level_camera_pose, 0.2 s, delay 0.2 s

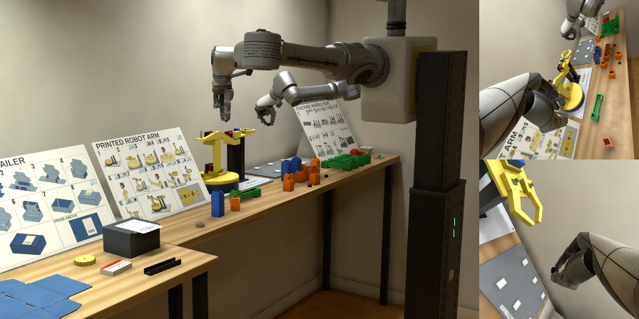R 121 372 2669, 22 83 51, -91 0 41, 3, tips 16 37 134, 17 64 135, 7 49 68, -11 47 60. L -48 282 2168, 0 100 0, 12 0 -99, 20, tips 16 -32 134, 25 -68 135, 7 -69 135, -11 -44 71. Base. Camera 604, 0 20 98, 100 0 0
R530593917522583551409500541003t500500500i500500500m500500500r500500500 L488571792500600500512500401020t500500500i500500500m500500500r500500500 B500500500

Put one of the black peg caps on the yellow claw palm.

R510587897520583552407499538000t501508498i501493498m500499500r500499500 Lt500501500r500500499
